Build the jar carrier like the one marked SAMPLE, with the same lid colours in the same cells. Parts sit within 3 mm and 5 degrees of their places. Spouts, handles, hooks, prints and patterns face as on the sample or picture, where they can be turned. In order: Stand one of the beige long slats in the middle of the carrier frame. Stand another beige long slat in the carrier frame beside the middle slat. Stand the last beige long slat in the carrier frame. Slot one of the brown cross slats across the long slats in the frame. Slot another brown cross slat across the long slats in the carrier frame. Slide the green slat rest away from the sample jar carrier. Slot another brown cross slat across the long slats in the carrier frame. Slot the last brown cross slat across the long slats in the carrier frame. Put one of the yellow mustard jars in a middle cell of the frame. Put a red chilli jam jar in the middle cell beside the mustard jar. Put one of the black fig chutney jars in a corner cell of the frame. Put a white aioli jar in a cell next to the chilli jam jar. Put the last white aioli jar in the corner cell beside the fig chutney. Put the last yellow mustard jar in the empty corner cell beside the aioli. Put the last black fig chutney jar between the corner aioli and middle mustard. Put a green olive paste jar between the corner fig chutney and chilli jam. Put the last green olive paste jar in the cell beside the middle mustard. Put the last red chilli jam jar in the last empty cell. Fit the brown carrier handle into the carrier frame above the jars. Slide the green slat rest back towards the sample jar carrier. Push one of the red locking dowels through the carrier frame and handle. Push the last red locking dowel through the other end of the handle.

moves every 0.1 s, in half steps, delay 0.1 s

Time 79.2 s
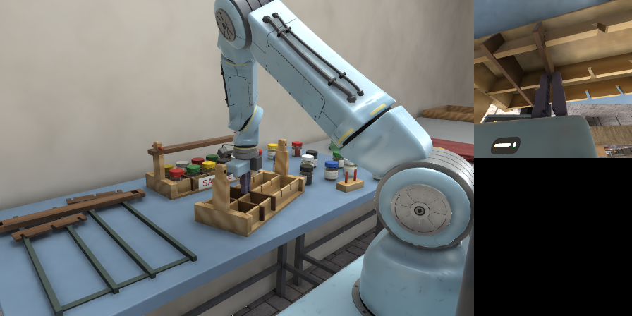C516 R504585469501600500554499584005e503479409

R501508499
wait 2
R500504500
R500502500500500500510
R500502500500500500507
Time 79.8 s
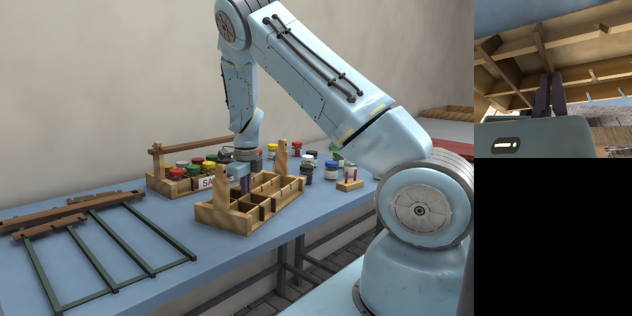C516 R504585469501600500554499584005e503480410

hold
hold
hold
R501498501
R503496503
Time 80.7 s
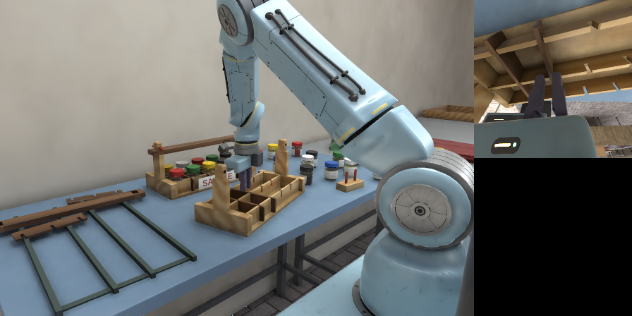C516 R504578469501600500554499584013e505476406

R462442473500506500500
R434454451500508500503
R415472436500510500500
R411486435500512500504
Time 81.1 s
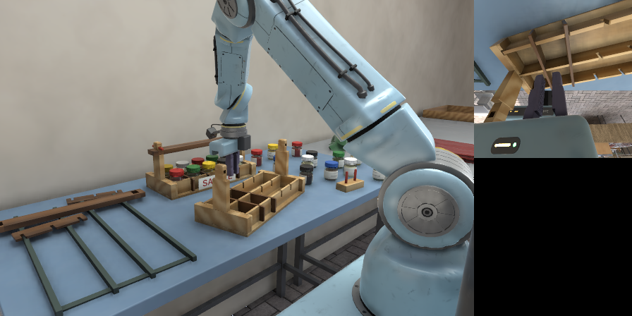C516 R492568460501600500559499581016e502470394

R407494433500512500500
R404500430500512500500
R409508432499512501500
R409514432499514501504
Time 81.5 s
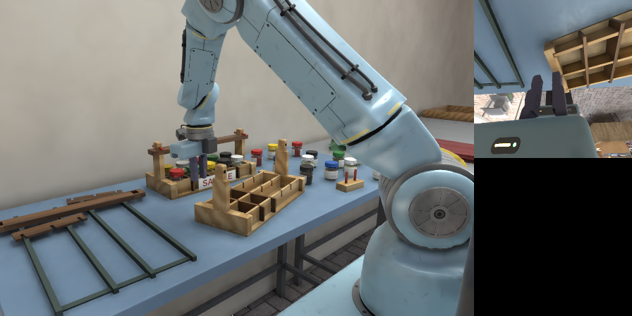C516 R471568445500600500566500575017e495472382

R409518432500514500500
R407522433500512500500
R410530433500510500500
R413538436500510503500
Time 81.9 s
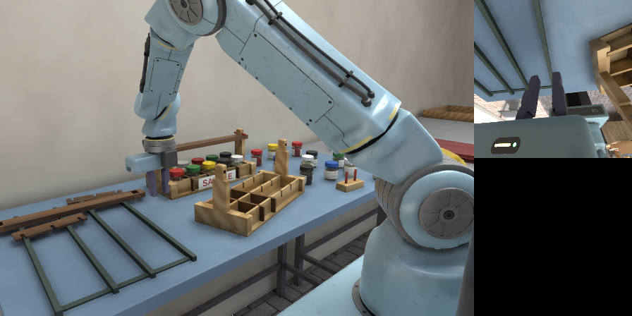C516 R451573430501600500573500568021e487478372

R424544442500510503500
R439548456500510500500
R462544473
R481538485
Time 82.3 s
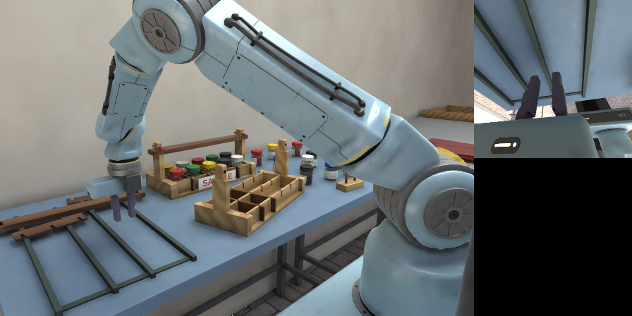C516 R438583419501600500577500564021e479487367

R493522495
hold
hold
hold
R501516499
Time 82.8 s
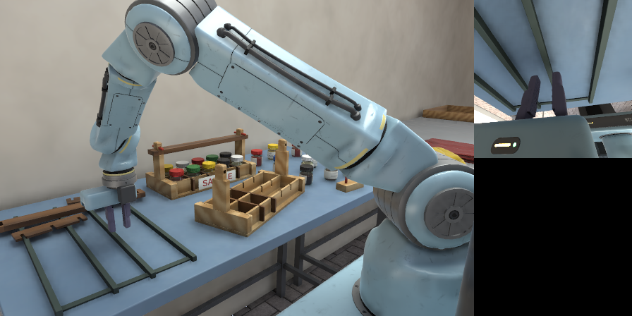C516 R437585419500600500577500564021e478489367

R503530497499502501500
R502534496
R501528499
R501524499
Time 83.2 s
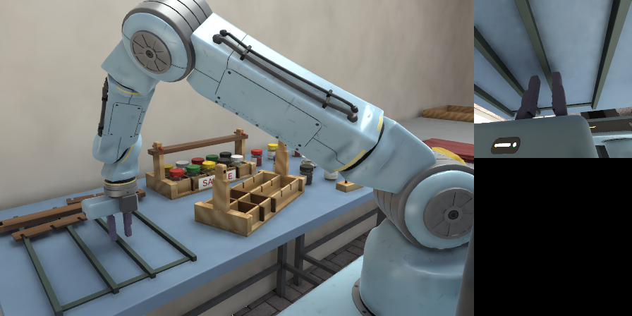C516 R437591418500600499578501563021e477491367

R499518499
R494510497
R493506495
hold
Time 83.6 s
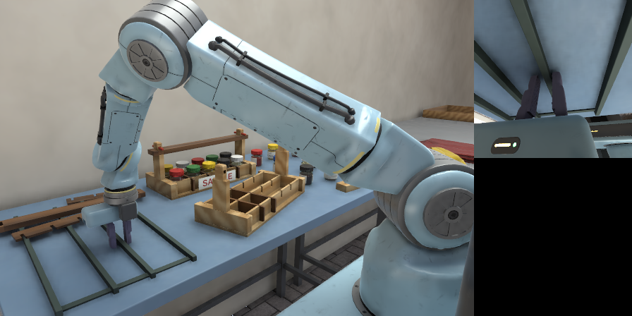C516 R436595418500600499578501563021e475493368

hold
R500500500500500500479
hold
hold
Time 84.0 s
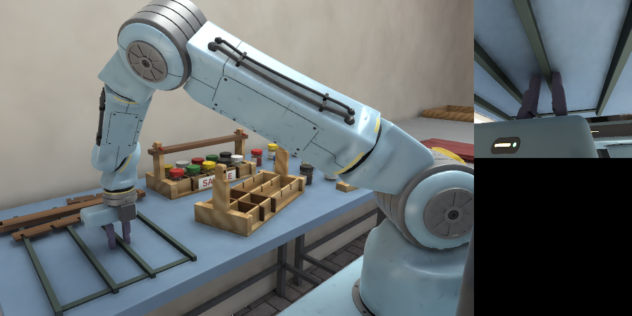C516 R436595417500600499578501563017e475494367

hold
hold
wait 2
R506500495
R511500488
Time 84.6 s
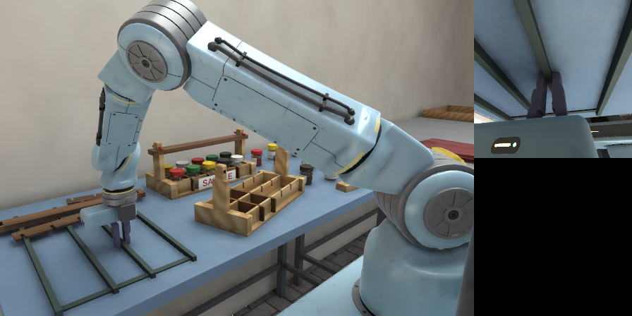C516 R436595417500600499578501563009e475494367

R515500478
R521500473
R526500469500498500500
R529500466
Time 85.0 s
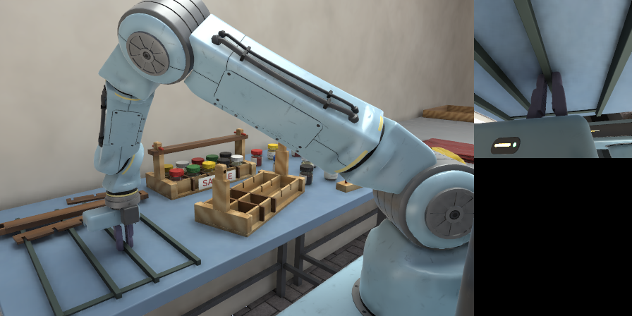C516 R439595413499600499578501563009e476491364

R527500465
R527500465
R526500466
R527500467
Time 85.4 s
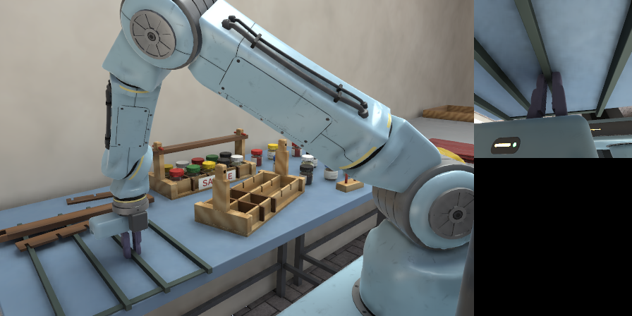C516 R445595406499600500577501563009e479486360

R529500466
R527498465
R526498466
R527498467
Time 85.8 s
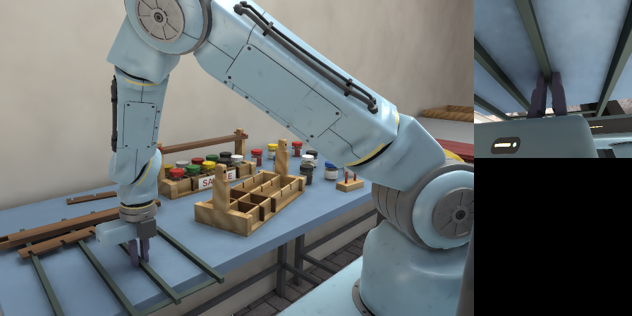C516 R452595397499600500577501563009e483481354

R526500472
R521500473
R512498484
hold
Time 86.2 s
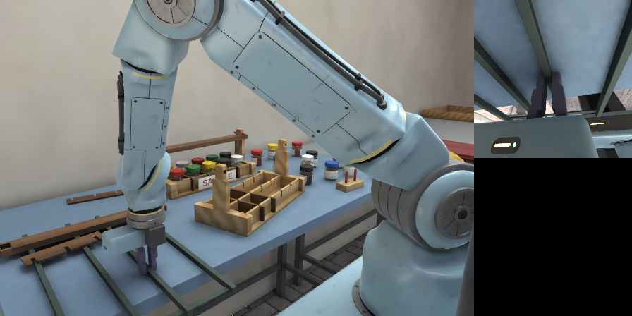C516 R457595392499600500577501563009e485479352

hold
hold
R500500500499500499511
hold
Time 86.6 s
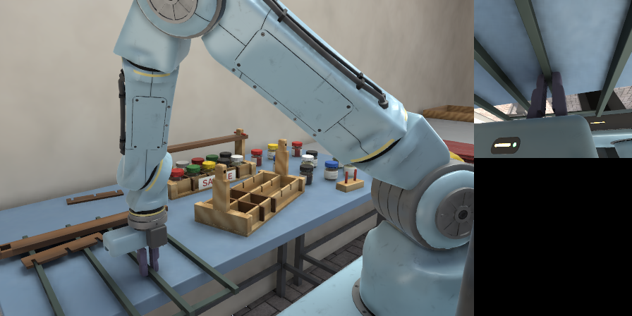C516 R457595391499600499577501563012e485479352

hold
hold
hold
R503500503
R506496503
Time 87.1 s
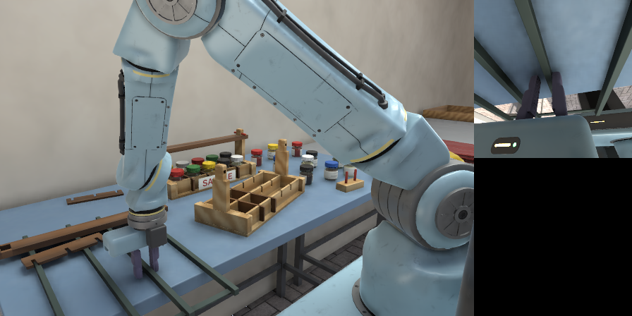C516 R457595391500600499577501563021e485479352

R506480503
R500464503501500501500
R489460518506502503500
R475464538510502505504
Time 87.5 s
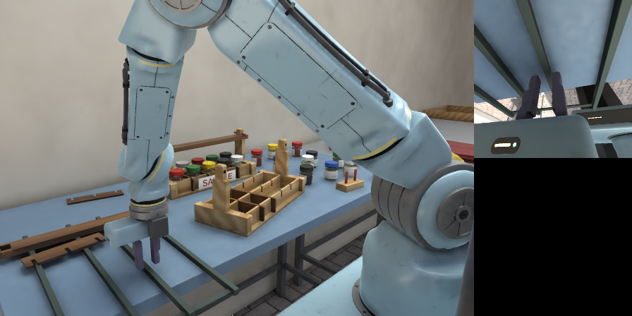C516 R457588393499600501578501563021e488475351

R457474571517502509500
R443482598522504512508
R434488611525506515500
R431490614526506517506
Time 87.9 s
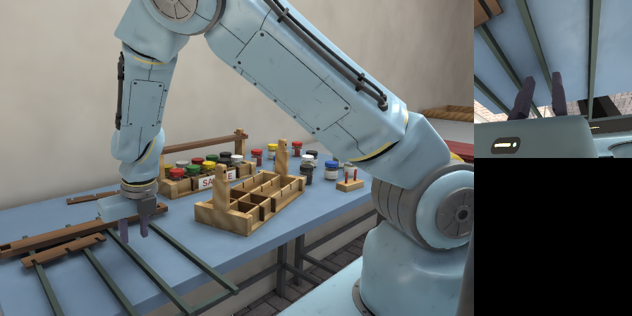C516 R446584412490598516580498560030e484479355

R430490617526504517500
R432492613526504517505
R432494613527504518500
R431498614527504518505
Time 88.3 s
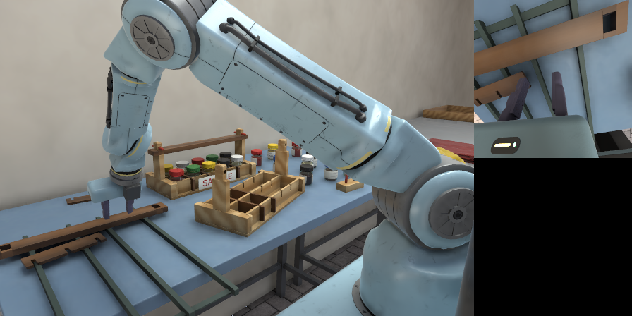C516 R430582438479591535582497557040e477490363

R432498616526504517500
R431498614526504517505
R431498614527504518500
R432502613526504520500
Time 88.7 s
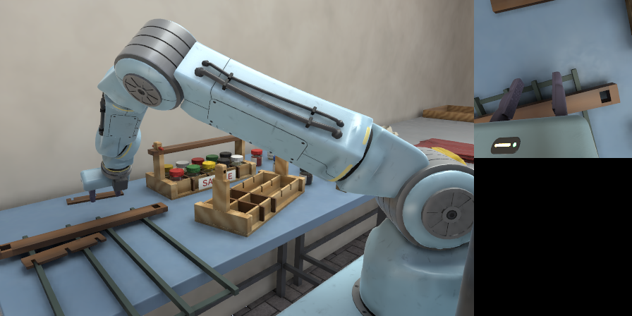C516 R417581460471581550584497554050e472501372

R433502614526504520500
R434504611526502520500
R441506593522502518500
R452510581519502515500
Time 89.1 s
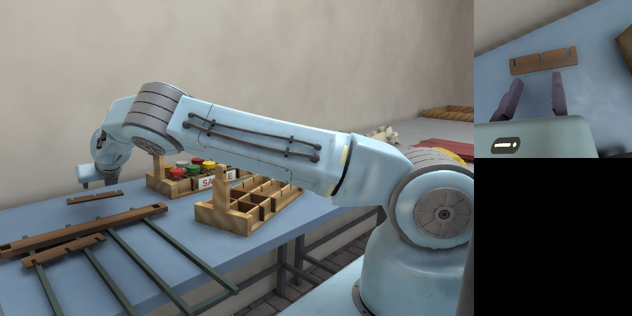C516 R402581484462566565586499551050e468522386

R458512567516500512500
R468518551511500509500
R480516529508500506500
R491510511
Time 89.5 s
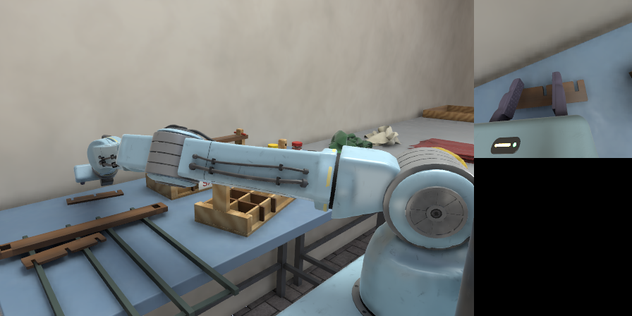C516 R395584497459556572587500550050e471542400

hold
hold
hold
R499516501
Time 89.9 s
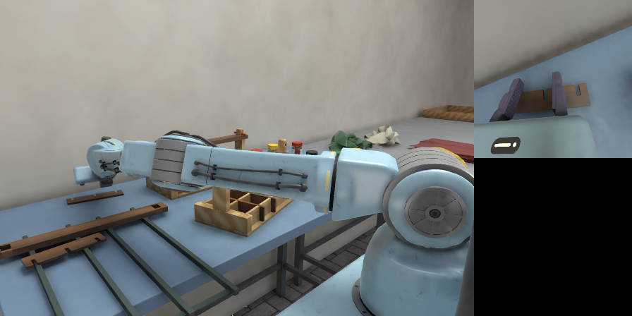C516 R394585497458555572587500550050e472545403

R497530503
R497538503
R497530503
R499522501
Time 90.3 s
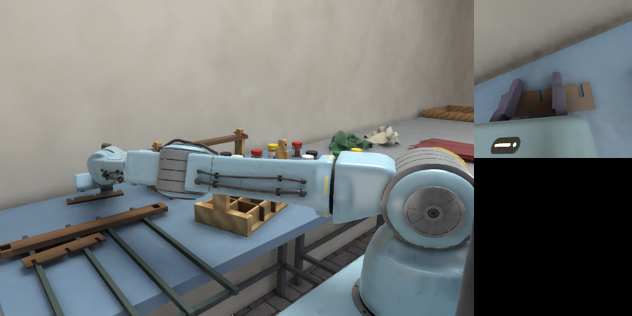C516 R393591498458555572587500550050e473550405

R500514500
R505506493
R512502486
R521498476496500498500
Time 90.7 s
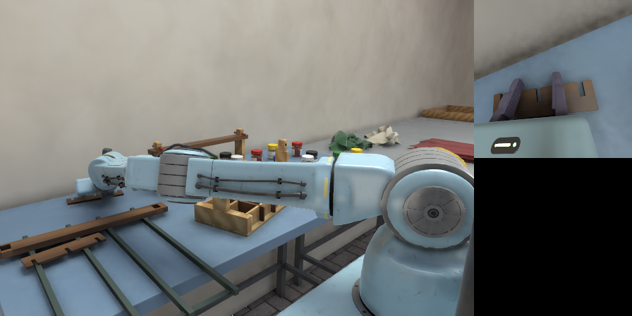C516 R394593497458555572587501550050e473552405

R530500468489500494500
R533502462485500492500e486426464
R535502458483500491500e493424469
R536502457482500489500e498430474
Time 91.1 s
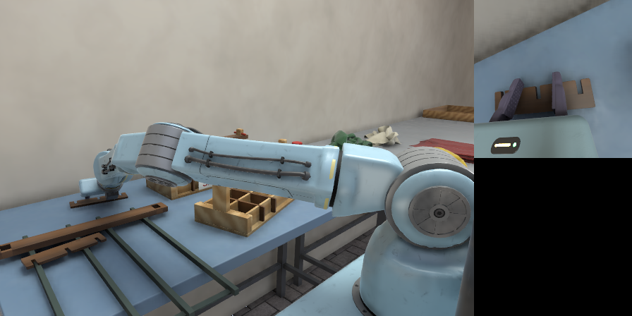C516 R400593490460562568587501550050e468539395

R539502457482500489500
R538500458482502489500
R536502459482502489500
R533502462483500491500
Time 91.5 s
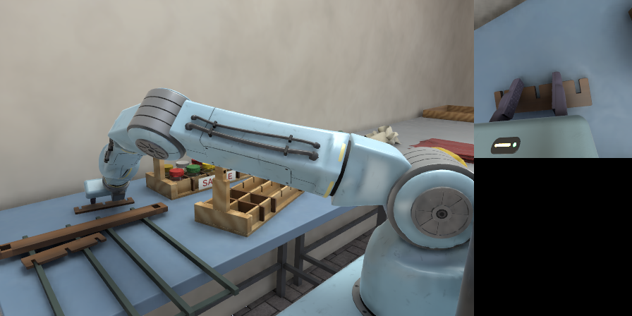C516 R410594479466575558587501550050e468522389

R528500469488500492500
R516500482493500495500
hold
hold
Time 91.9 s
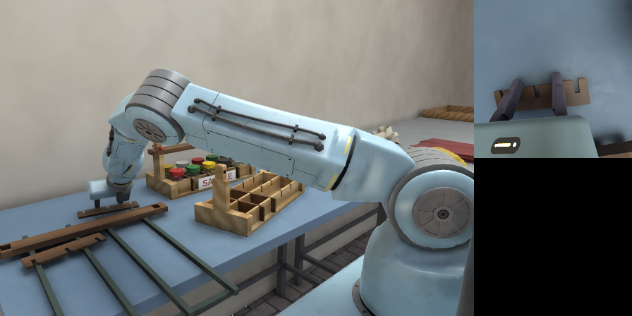C516 R413594474469579553587501550050e469517387

hold
hold
hold
R498482504
R497466506500502500500
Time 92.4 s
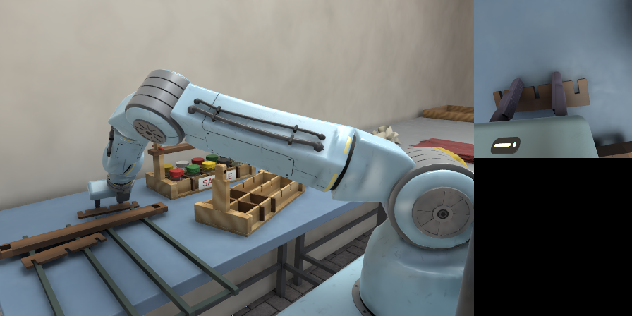C516 R413593475469579553587501550050e469517387

R496468501494506503500
R497482494487512506500
R499490490475524514500
R499494484466534520500
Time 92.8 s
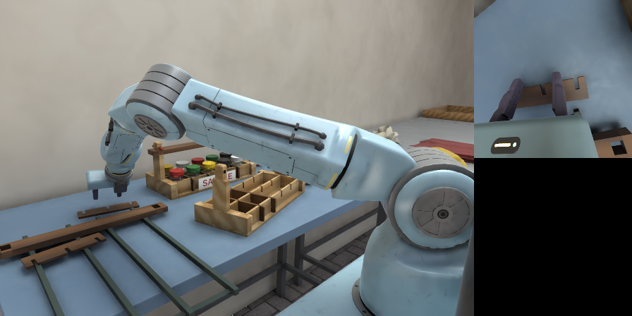C516 R413588474470581549590507543050e470515387

R501496483462542521500
R501496480461544519500
R500496479458546516500
R501496480458546513500
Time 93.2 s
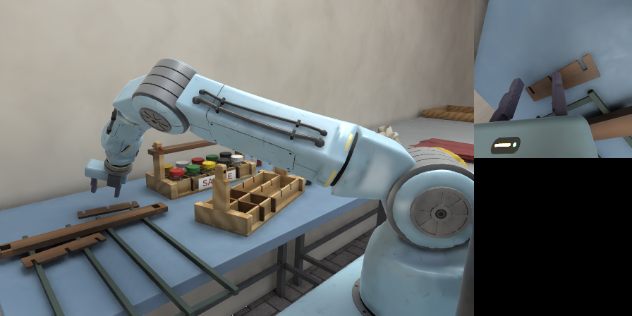C516 R413587470470589534595529508050e471513390

R501496480460546512500
R500494479460548509500
R501496480459550505500
R501496480459550502500
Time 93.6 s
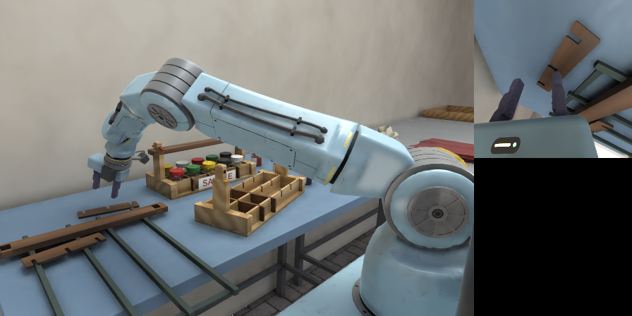C516 R413586466472595515588532465050e473513395

R501494480460550501500
R500494479462550499500
R500496482465548497500
R501496483468542494500
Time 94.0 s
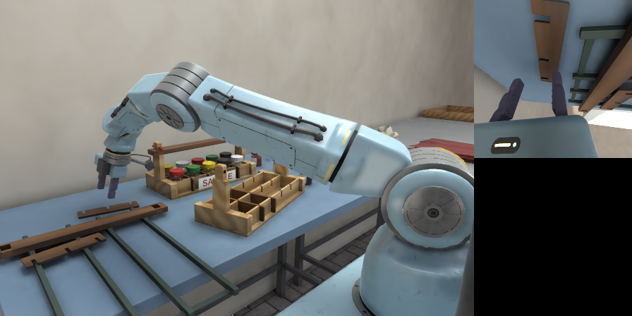C516 R413584461474597497567516428050e476514401

R499496487476532495500
R500496492485522495500
R500498494492510497500
hold
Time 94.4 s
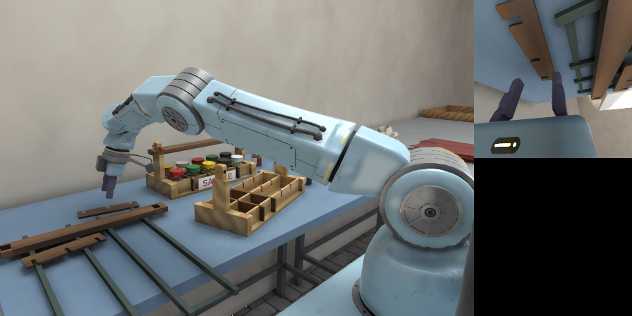C516 R413584459477596487551500414050e477517406

R499500501499500501500
hold
R501500501
hold
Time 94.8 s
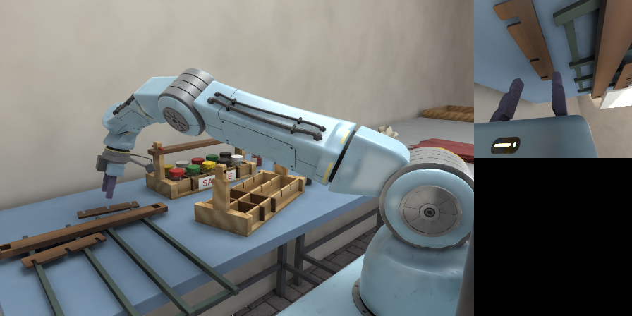C516 R413584459476596486550500414050e478517407

R500502500
R500518500501502499500
R499532499
R499536499
R501530499
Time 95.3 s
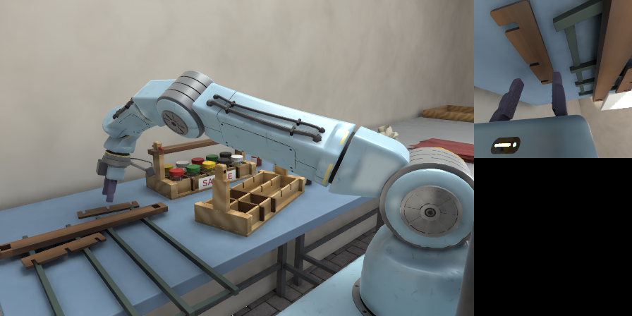C516 R413588459477596487550500413050e477520406

R501526499
R500522500
R498516504
R495508507
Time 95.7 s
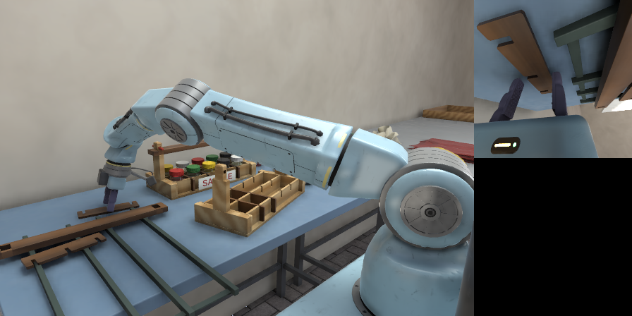C516 R413593459477596487550500413050e476522406

hold
hold
hold
R500502500501500499460
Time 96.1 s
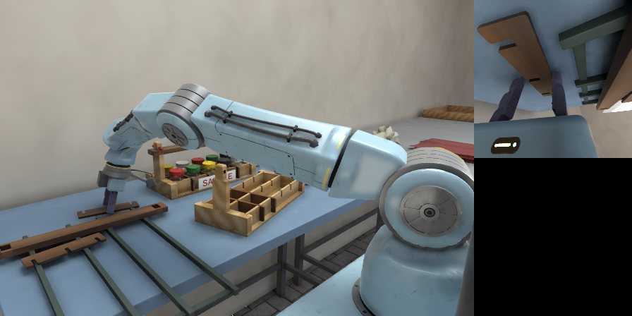C516 R413594460477596487550500413050e476524408

R500502500501500499460
R500500500500500500460
R500500500500500500460
hold
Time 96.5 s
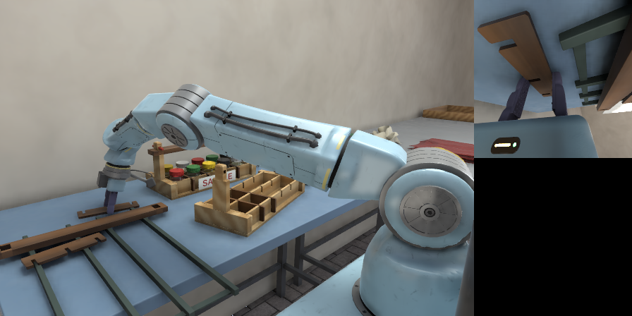C516 R413594460477596487550500413039e476524407

R500500500
R500492500
R500476500
R511466488
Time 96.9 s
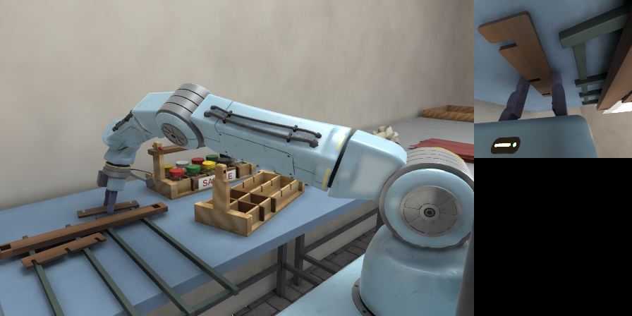C516 R413592460477597487550500413039e476523407

R529462466500496500500
R542466445500494500500
R553476436500494500500
R559484431500492500500
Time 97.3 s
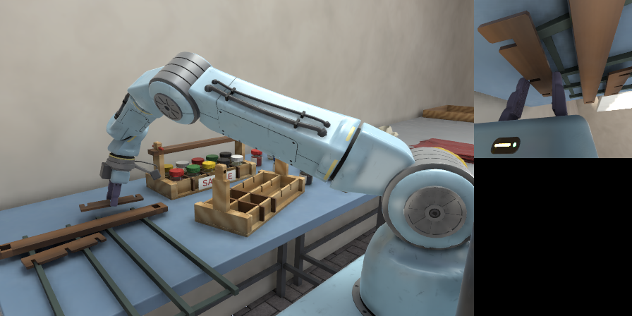C516 R420586451477596487552501414039e476510399

R565486423499490499500e517420439
R571490414499490499500
R574494409500490500500
R574498409500490500500
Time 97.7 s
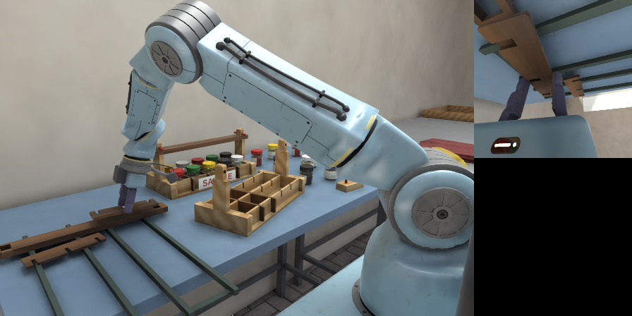C516 R437583431477596485558501419039e481488381

R568506417499490499500
R562512428499492499500
R544516447500494500500
R529520466500496500500
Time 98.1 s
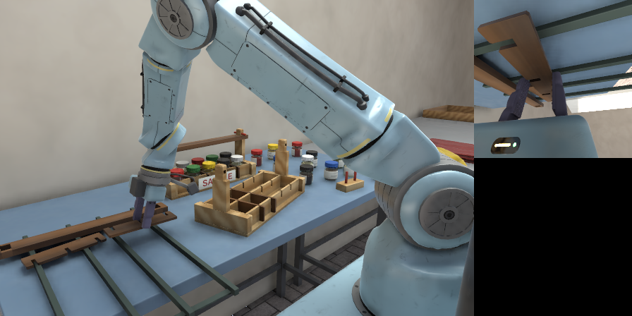C516 R450586415478596483563501422039e486479372

R513514485
hold
hold
hold
R497508500
